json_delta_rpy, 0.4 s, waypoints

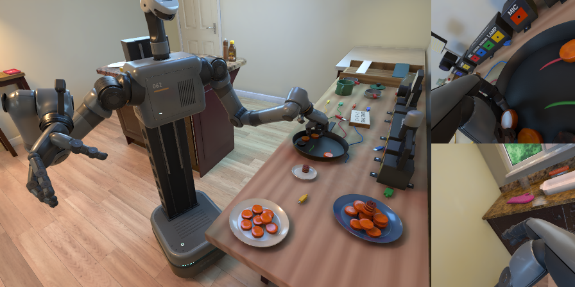R 488 -390 292, 78 43 -46, 44 -89 -9, 96, tips 17 -13 122, 29 106 123, 6 107 125, -18 107 121. L 446 499 23, -17 18 -97, -60 -80 -4, 16, tips 16 -24 123, 25 -69 125, 6 -44 70, -13 -40 62. Camera 953 -345 576, -71 44 -54, 56 82 -7

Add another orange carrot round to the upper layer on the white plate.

{"right": {"position": {"x": 0.3, "y": 0.2, "z": 0.0}}, "left": {"position": {"x": 1.7, "y": -3.7, "z": 19.2}, "rotation": {"roll": -0.1, "pitch": 0.1, "yaw": -1.0}, "grip": 0.01, "thumb": {"thumb_x": 1.2, "thumb_y": -4.5, "thumb_z": -1.0}, "index": {"index_x": -0.4, "index_y": 6.4, "index_z": -1.3}, "middle": {"middle_x": 0.0, "middle_y": 0.0, "middle_z": -3.4}, "ring": {"ring_x": 0.0, "ring_y": -0.5, "ring_z": -2.7}}}
